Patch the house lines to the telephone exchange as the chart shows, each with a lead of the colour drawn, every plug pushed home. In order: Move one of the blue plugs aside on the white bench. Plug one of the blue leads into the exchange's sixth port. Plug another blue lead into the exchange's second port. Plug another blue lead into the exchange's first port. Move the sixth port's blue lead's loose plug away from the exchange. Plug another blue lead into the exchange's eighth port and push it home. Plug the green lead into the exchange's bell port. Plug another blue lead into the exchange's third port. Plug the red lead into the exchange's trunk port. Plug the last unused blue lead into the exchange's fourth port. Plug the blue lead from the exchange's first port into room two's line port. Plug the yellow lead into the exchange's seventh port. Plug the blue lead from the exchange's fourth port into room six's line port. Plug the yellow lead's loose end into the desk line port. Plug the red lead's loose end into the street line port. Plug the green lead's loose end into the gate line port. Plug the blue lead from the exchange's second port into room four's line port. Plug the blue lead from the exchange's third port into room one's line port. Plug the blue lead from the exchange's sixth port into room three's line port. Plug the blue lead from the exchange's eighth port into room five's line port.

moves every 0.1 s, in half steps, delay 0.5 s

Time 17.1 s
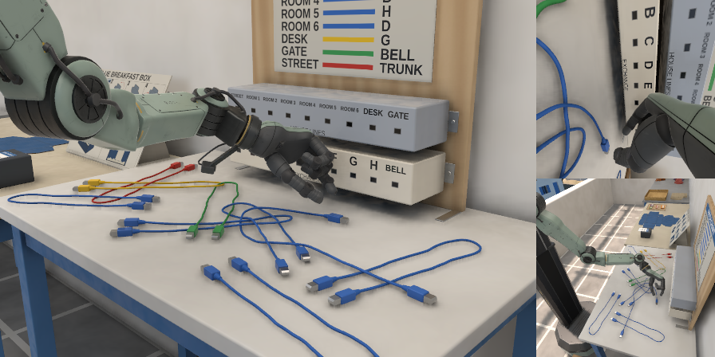C516 R524579502564564458560492580015t519532649i520580650m508553590r487548579e435524424

R517524490500504500500
R515526490500504500500
R511526491
R507522495
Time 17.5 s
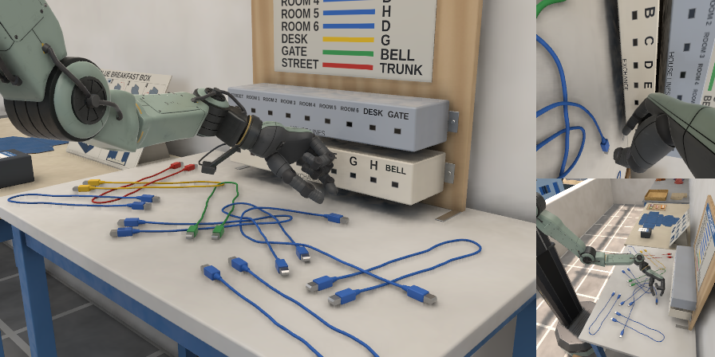C516 R524580502564564459559492580015t519532649i520580650m508553590r487548579e435524424

R502522496
R500520498
R500512500
Rt502500500
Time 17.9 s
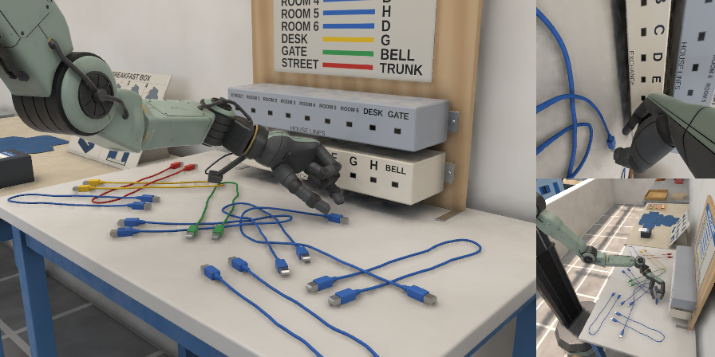C516 R528585499563564456562493578015t519532649i520580650m508553590r487548579e438522426

hold
Rt504500500
Rt504502500i501497500
Rt503505500i501494500
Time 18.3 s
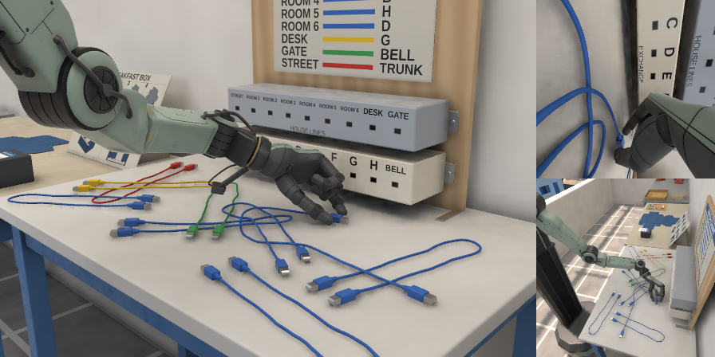C516 R528589499563564456562493578015t517532649i520580650m508553590r487548579e438521427

hold
Rt503505500i500494500
Rt503505500i501494500
R500504500t503505500i501494500
Rt503505500i501493500
Rt502505500i501492499
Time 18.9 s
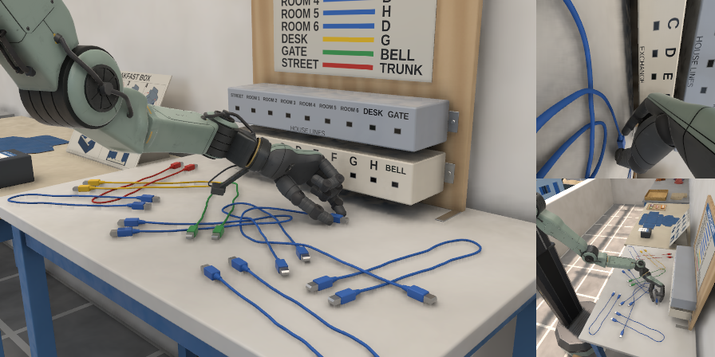C516 R528590499563564456562493578013t517532648i521577650m508553590r487548579e438521427

Rt502505500i501491499
Rt502504499i501493498m500500499
Rt503510497i502488496m500500496r500500497
Rt503516495i503483493r500500496
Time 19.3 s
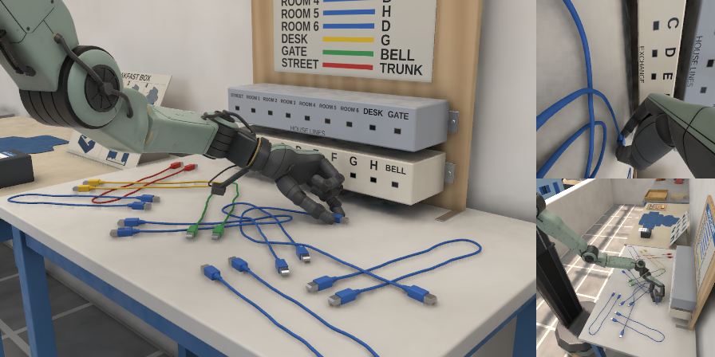C516 R528589499563564456562492578006t517537649i521572651m508553590r487548579e438521427

R500506498500502502500i503482493m500500496
Rt503516495i503481493m500500496r500500497
Rm500500496r500500497
Rm500500496r500500497
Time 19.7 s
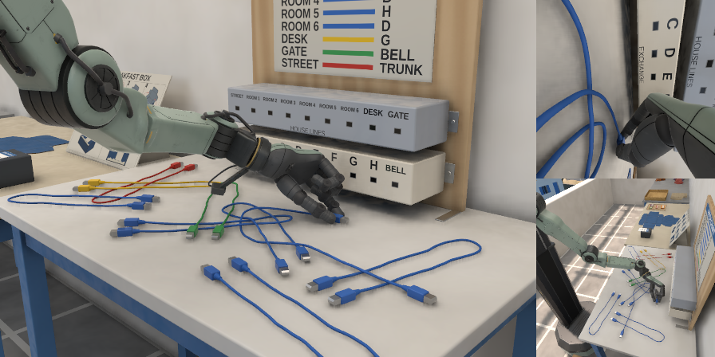C516 R528589499563564457562492578003t517539649i521569652m508553590r487548579e438521427

Rm500500496r500500497
R498502498m500500496r500501497
R498484500500500500500
R500462502m500501497r500501497
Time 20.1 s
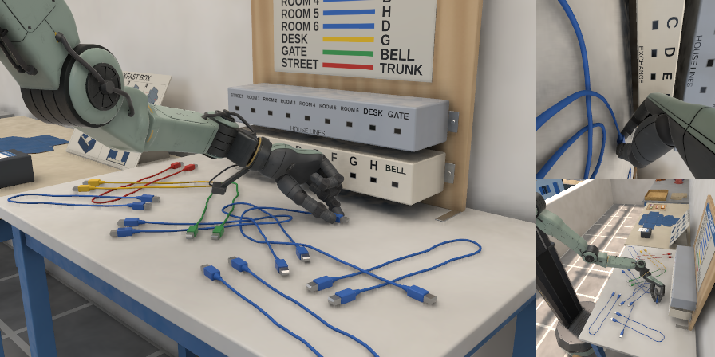C516 R529589499563564456562492578001t518541648i521569651m508553584r487548575e439521427

R500446502500496502500t502511497i502486496m500501497
R498444496499490506500t502507498i501490497r500501498
R497452494497482512500t503508498i502489497r499502499
R493462491494472516500t503511497i502488496
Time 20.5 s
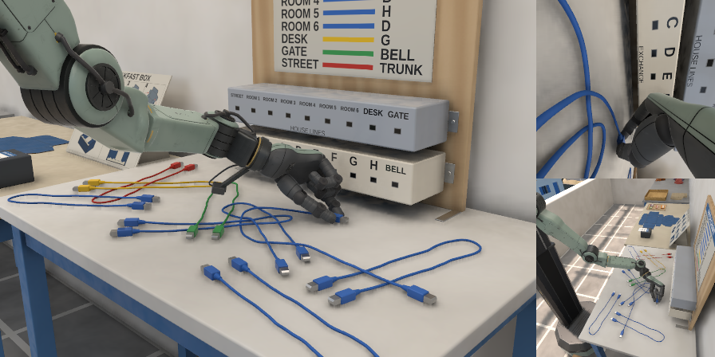C516 R528589499563564456562492578001t518541648i521569651m508553579r487549571e439521427

R493470493494466516500t502513497i502487496
R492474497496460516500t502515496i502485495
R492476499496458516500t502516495i503484494
R492478501499456514500t503517495i503482494
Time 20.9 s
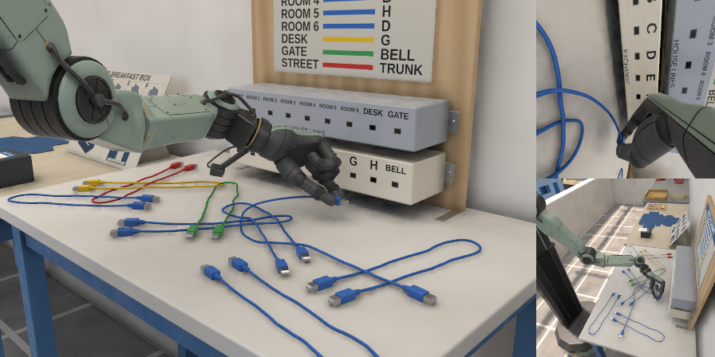C516 R528578499563566460558494581003t518539649i521568651m508554576r487550568e436526420

R491480507503454510500
R491482509505452509500
R493480511505452507500
R496480516510452503500
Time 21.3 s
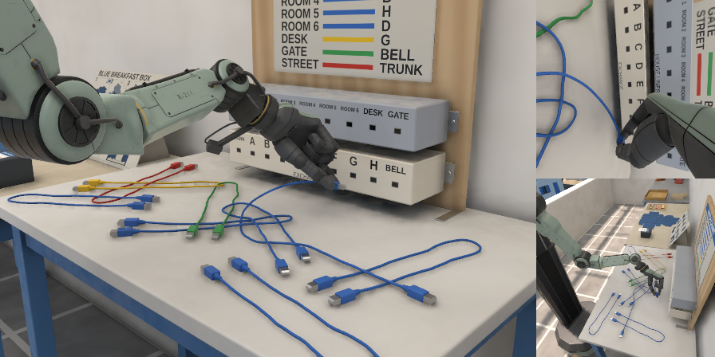C516 R526572499564572472537503593002t518540649i521568651m508554575r486552568e435529413

R498482518512450499500
R500484516514450497500
R502484516517452494500
R504486517519452492500
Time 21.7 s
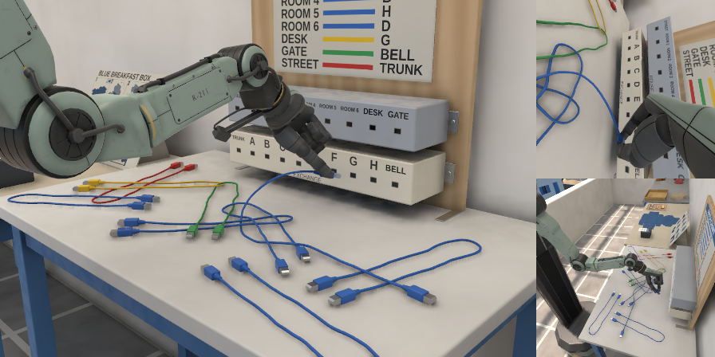C516 R524568501564577496502504600002t518540649i522568651m508554575r486552568e437531407

R506500519519456492500
R508518523519462492500
R508540523513476495500
R506554521504490498500
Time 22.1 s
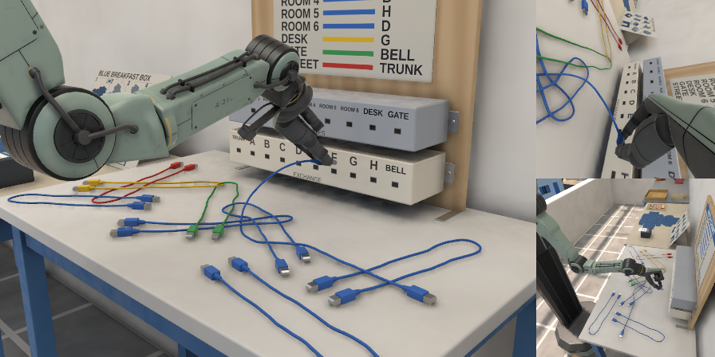C516 R523563506561575526465496594002t518540649i522568651m508554575r486552568e442531404

R502554518t503515496i503484494
R501542514t503517495i503482493
R499524506
Ri503483494
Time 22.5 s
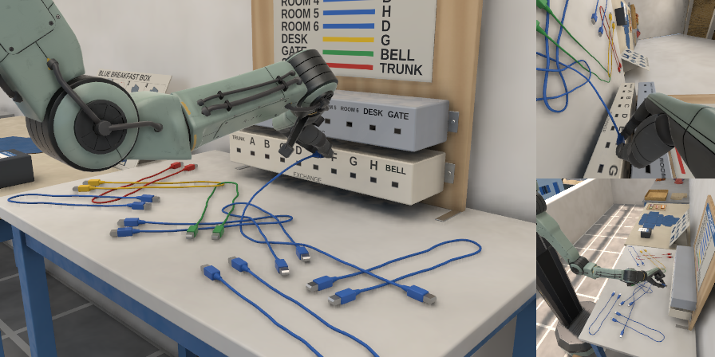C516 R524563512552564557435487575002t518540649i522568651m508554575r486552568e450527406

Rt503515496i503486495r500500499
R498500500t502510498i501490497
Rt502509498i501492497
Rm500500501r500500501
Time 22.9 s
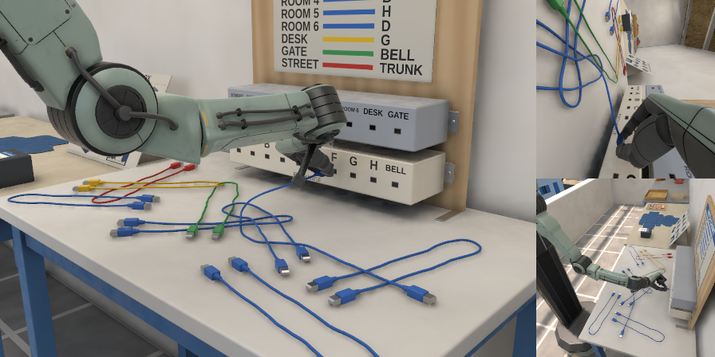C516 R524574516550564558433486573002t518539649i522567651m508554575r486552568e453524409

R500498500
R502496502500498500500
R504498504
R507500507
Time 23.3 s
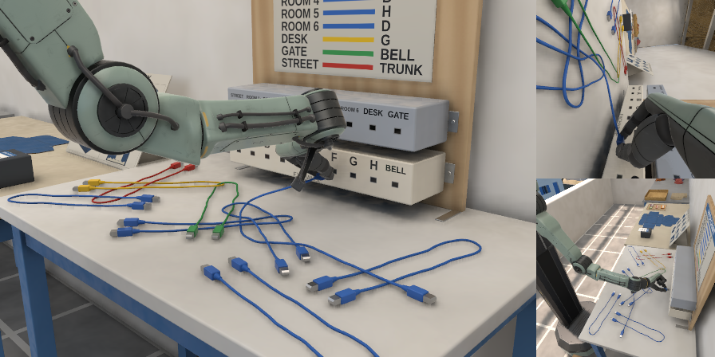C516 R524574516550564558433486573002t518539649i522568651m508554575r486552567e453525409

R507500509
R507498509
R507500507
R507500507
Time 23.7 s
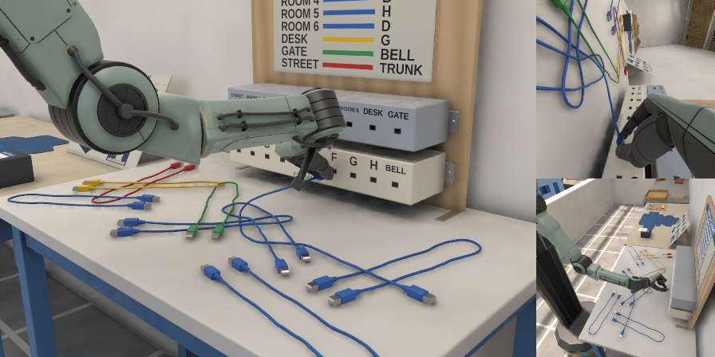C516 R524574517550564559432486572003t518539649i522568651m508554576r486552568e454524409

hold
Rt502510497i501491497
Rt502512497i501489497
Rt502513496i501487496
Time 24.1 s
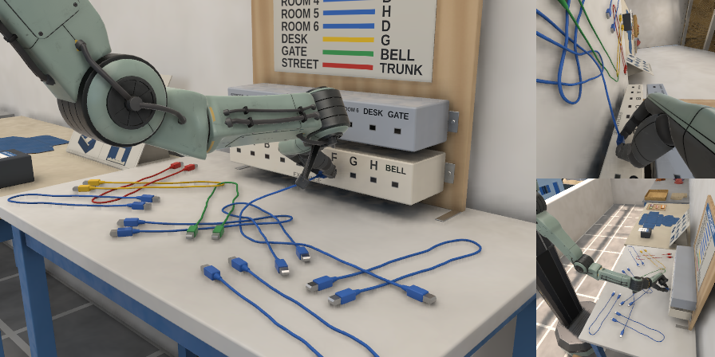C516 R526574518550564559432487572003t518539649i522568651m508554576r486552568e455523411

Rt502514496i502485496
Rt503517495i503483494
R508502505500498500500t504527490i505472488m500500501r500499501
R511502507t506540482i508460479
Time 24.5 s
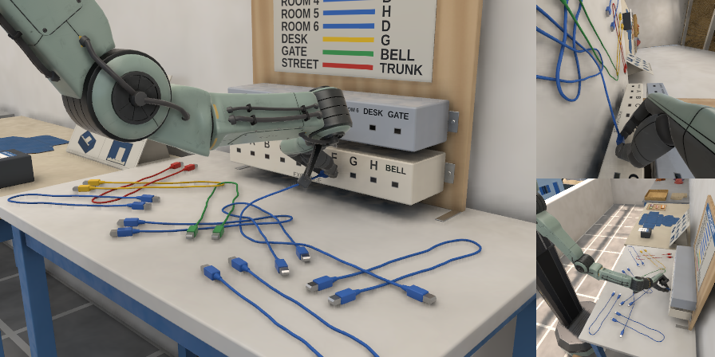C516 R526574519550564559432487572003t519539649i522568651m508554576r486552568e456522412

R513500509500498498500t505541481i507460478r501500500
R513502511t506541481m500500499r500501499
R515502514500498500500t506540481
R518502516
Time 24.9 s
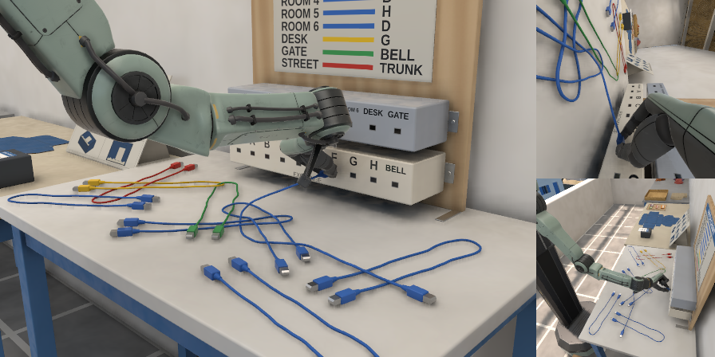C516 R526574519550564559432487572002t519540649i522568651m508554576r486552568e457521412

R521504514500498500500
R515504510500496500500t507539482i508459477
R509504507
R506502505500504498500
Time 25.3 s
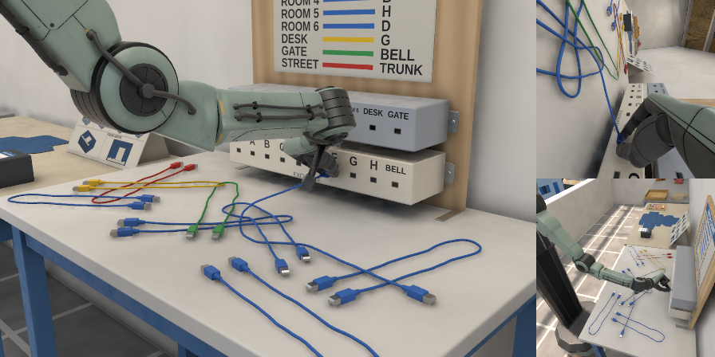C516 R527574520549564559431487571001t518541648i522567651m508554577r486551568e458520413

R504502504
hold
hold
R504502502t503523492i504476490
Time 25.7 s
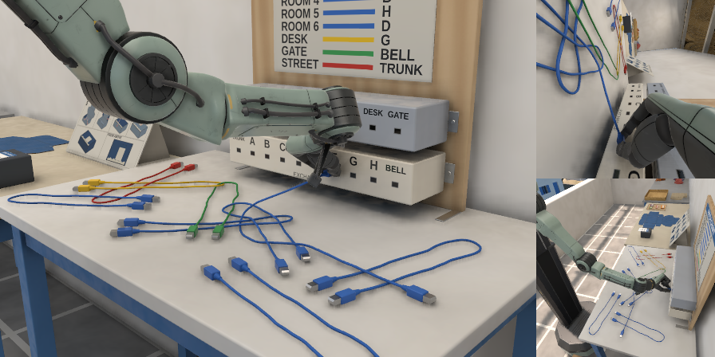C516 R528574521547564560429486570000t518541648i522568651m508554576r486552568e461517415

R500502502t500502499i500498499
R500502500t500499500i499500500
R498502500i498500500
Rt500499500i499500500
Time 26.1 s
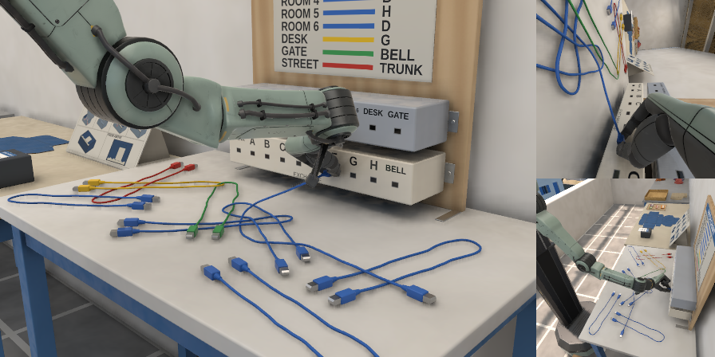C516 R528574521549564560431487571000t518541648i522567651m508554576r486552568e460519414

R498498500i500500499
R491486493t501496500i500504499
R485470486t502493500i499509498m500498504r500498505
R482460480500506500500t502490500i498512499m500499504r500499506
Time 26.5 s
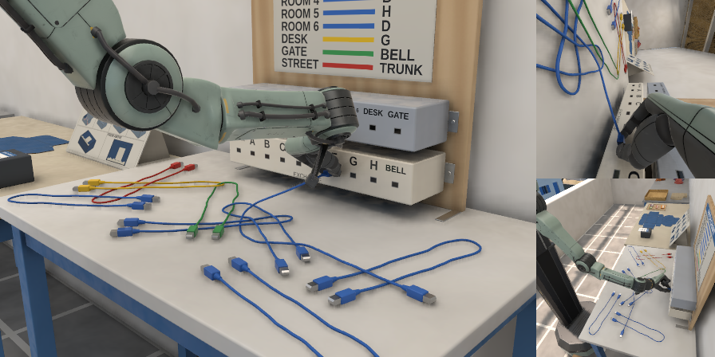C516 R528574520549564560431487571004t517539648i522570652m508554576r486552568e459519414

R482458478500512500500t501495500i498508499m500499509r500499506
R488472481498524500500t500499500i499503500r500499506
R498488484498536498500t500503500i500499500m499500504r501498505
R503502486500542498500m499500503r501498504
R505510488500544498500
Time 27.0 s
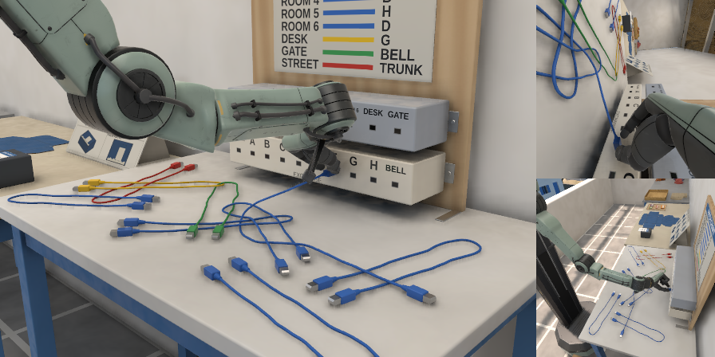C516 R526571519549564560431487571009t518535648i522573650m508553577r486551569e456522411

R507512489500544498500m500500503r500500501
R505510488500540498500m500500503
R501510488500534500500
R499510488498532500500
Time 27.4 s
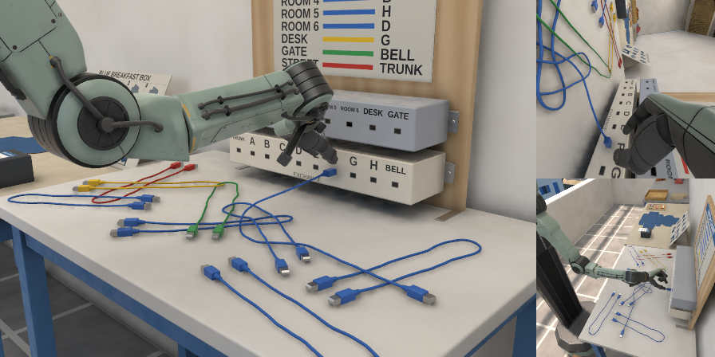C516 R525565514561564547448488584016t519531648i520581650m508552585r487549578e444530405

R501508486498532498500
R499510486498532498500m500501500
R496510483498532500500
R496510481498532500500
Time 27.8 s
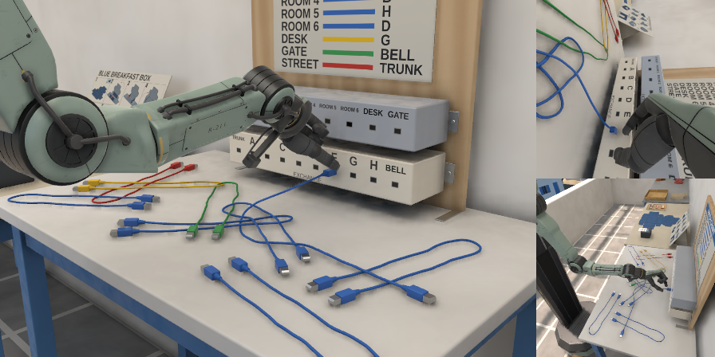C516 R527567510572564526476488596015t519532648i520580650m508552589r487548579e437532403

R496510481498532498500
R494512481498532500500
R493512475498538500500
R491512469498544500500
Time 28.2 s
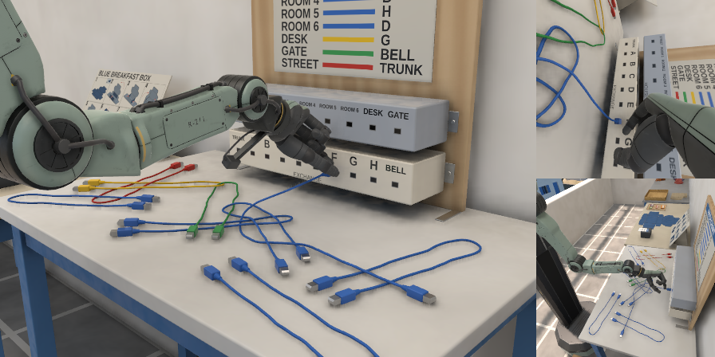C516 R527569506576564507500489599015t519532648i520580650m508552589r487548579e433533404

R488514463498548500500
R481516450498558500500
R474520437498568502500
R467520428498570502500
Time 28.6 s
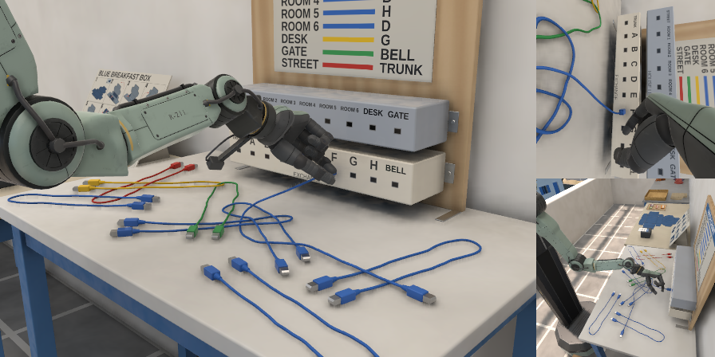C516 R526571502576564491521490597015t519532648i520580650m508552589r487548579e431533405

R464520424496570502500
R462518424496566502500
R465516428496558502500
R472512445496544504500
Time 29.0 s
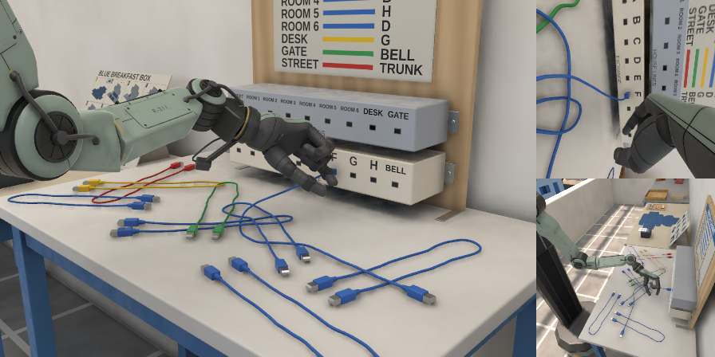C516 R522574489564565459560490579015t519532648i520580650m508553589r487548579e430531412

R480508462498530504500
R490504481498516502500
R497502494498506502500
hold
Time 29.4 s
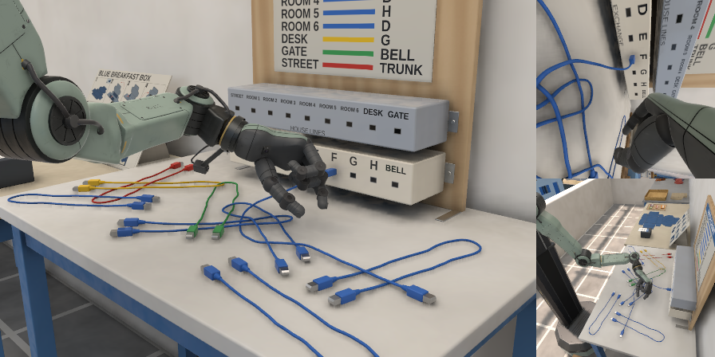C516 R515578474540565435589490545015t519532648i520580650m508553589r487548579e430529417

hold
R504516496500504502500
R507532493500508504500
R505534494500508502500
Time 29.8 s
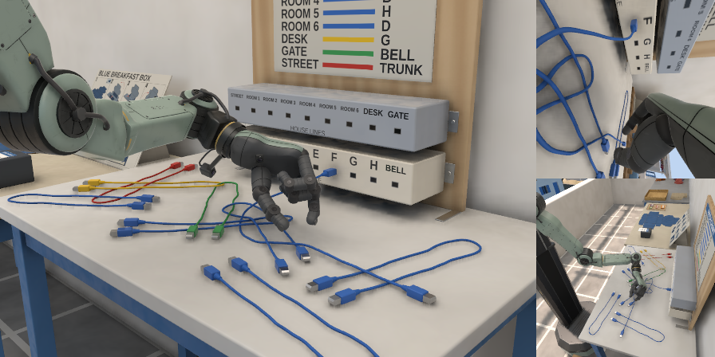C516 R510579465524564427597491524015t519532648i520580650m508553589r487548579e432527419

R502530498
R500526498500502502500
R500522498
R500514500
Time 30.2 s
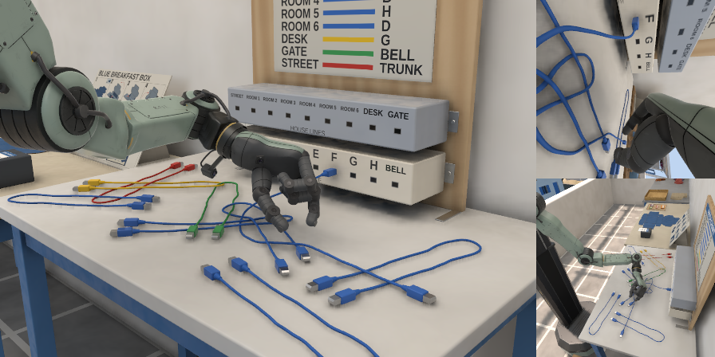C516 R510581464522564427597492522015t519532648i520580650m508553589r487548579e432526420

hold
hold
Rt502499500
R500500498t502497500i499502500
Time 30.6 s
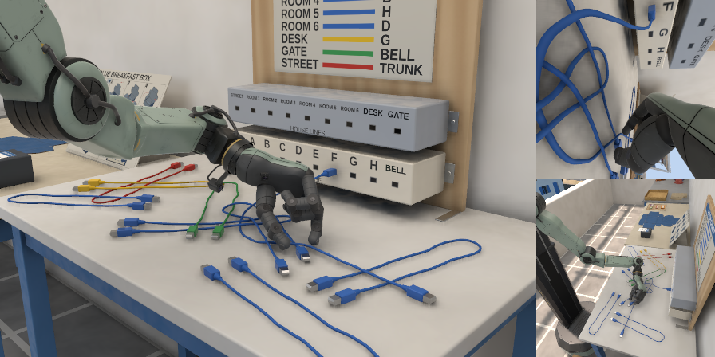C516 R511588463518564425598493518015t519532648i520580650m508553589r487548579e435524424

R501500492i500502500
R504502484t503496501
R504504480
R504506482
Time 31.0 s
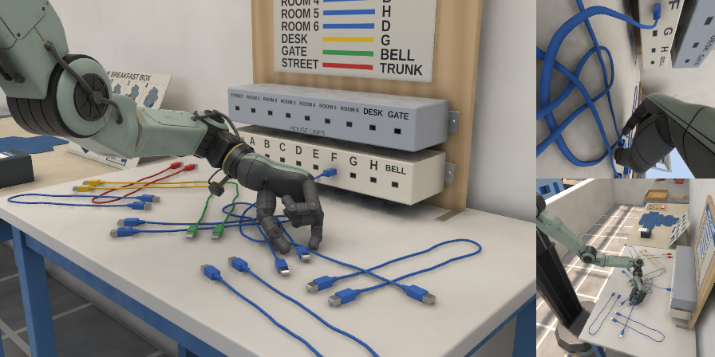C516 R511589463518564425598494518015t518533648i520580650m508553589r487548579e435523425

R501508488
hold
Rt504499501
Rt505499501
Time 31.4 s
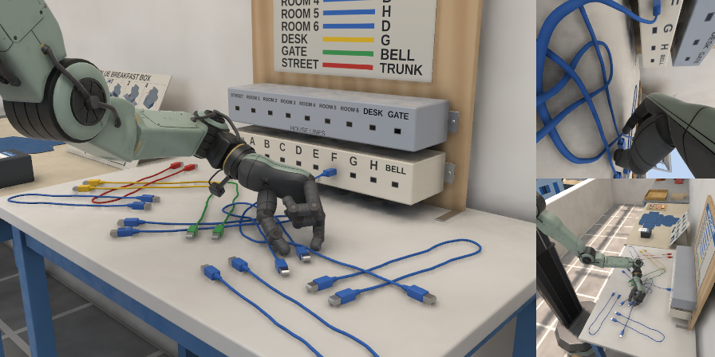C516 R511589461518564425598494518018t518530648i520582650m508553589r487548579e435525423

R501506494500500498500t504501500i500499500
Rt503505500i500496500
Rt502506500
Ri500496500
Rt503506500i500496500
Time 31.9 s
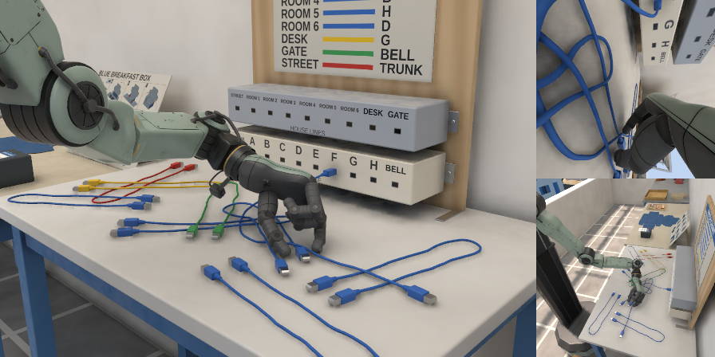C516 R511589460517564425598494518018t517530649i520582650m508553589r487548579e435525421

Rt503506500i500496500
Rt503506500i500495500
Rt503506500i500495500
Rt503507500i501494500
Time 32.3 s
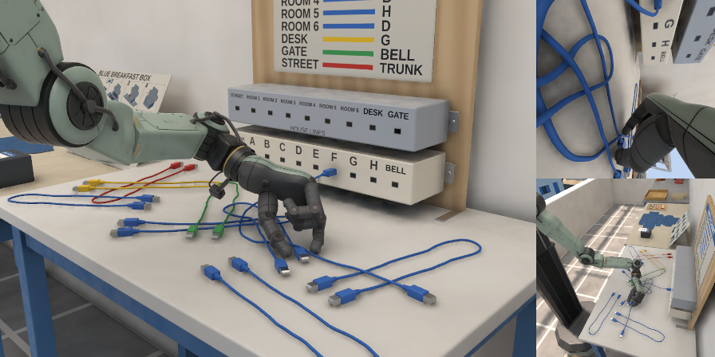C516 R511590460518564425598494518014t516533649i521579650m508553589r487548579e435526421

Rt503507500i501493500
Rt503501499i501492499
Ri501491499
Ri502490499
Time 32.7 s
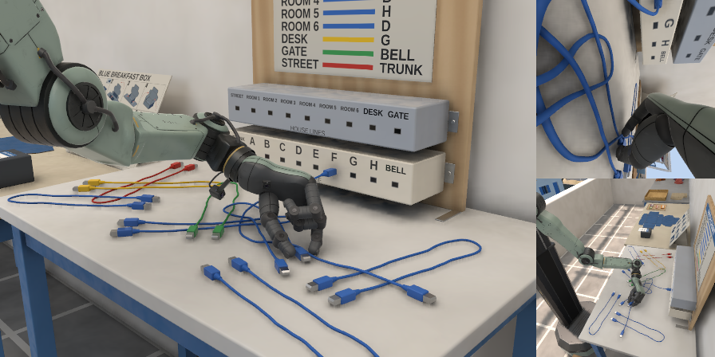C516 R511590460518564425598493518008t516537649i521576650m508553589r487548579e435526421

Ri501490499
Rt502501500i502489498
Rt502501500i502488497
Rt502504499
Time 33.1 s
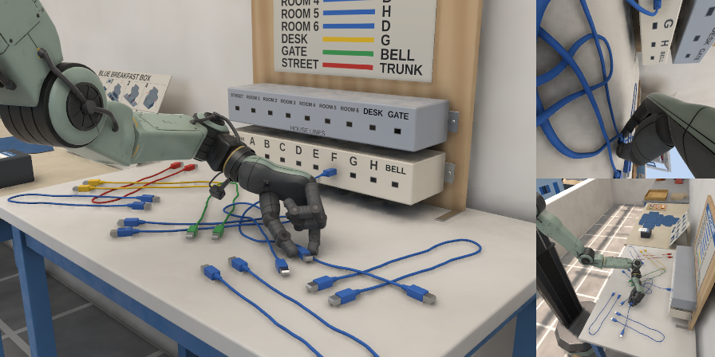C516 R512589460518564425598493518004t517539649i521573652m508553589r487548579e434526421

Rt503510497i503484495m500500497r500500498
Rt503516496i503479493m500500496r500500496
Rt503516495i504478492
Rt503516496m500500496r500500496
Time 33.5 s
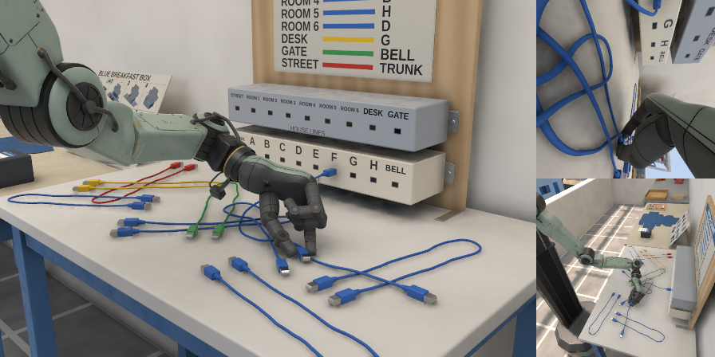C516 R512589460518564425598493518004t517538649i521569652m508553589r487548579e434526421

Rm500500496r500500497
Rm500500496r500500497
Rm500500496r500501497
hold
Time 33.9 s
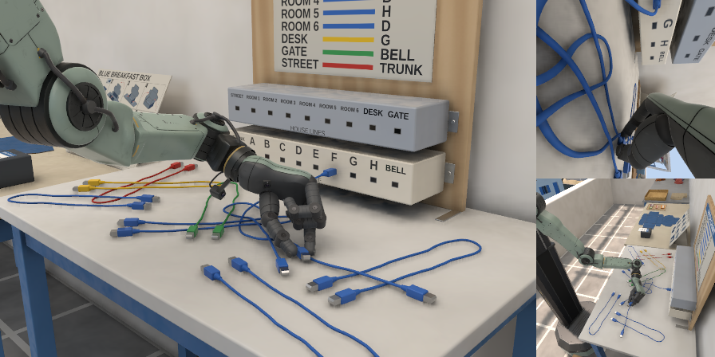C516 R512589460519564425598492518002t518539648i521568652m508553586r487548576e434526421

R498504498m500500497r500501497
R498486498m500500497r500501497
R500464500
R502448504500498500500t503514496i502481494m500501498r500501498
